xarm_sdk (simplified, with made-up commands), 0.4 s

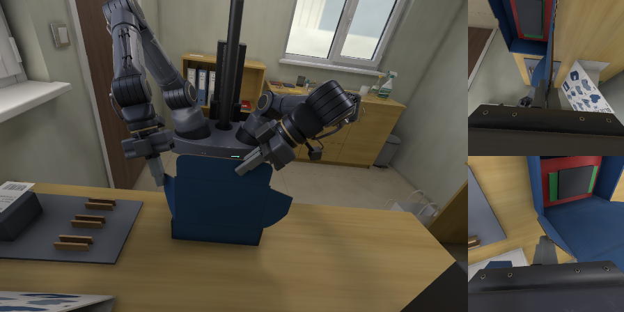R 553 -159 188, 33 33 -89, -1 94 35, 0. L 587 35 274, -3 -64 -76, 100 -1 -3, 2. Base. Camera 999 -25 560, -85 8 -53, 2 99 12
right.set_servo_cartesian([553.0, -159.0, 188.1, 158.7, 18.1, 173.6])
right.set_gripper_position(0)
left.set_servo_cartesian([586.9, 35.5, 273.7, -177.9, 40.1, 90.6])
left.set_gripper_position(17)
base.move(0.0, 0.0, 0.0)

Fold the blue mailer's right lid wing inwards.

right.set_servo_cartesian([535.5, -110.4, 187.0, 170.5, 26.5, 176.5])
left.set_servo_cartesian([589.3, 36.7, 273.9, -178.5, 40.1, 91.4])
left.set_gripper_position(5)
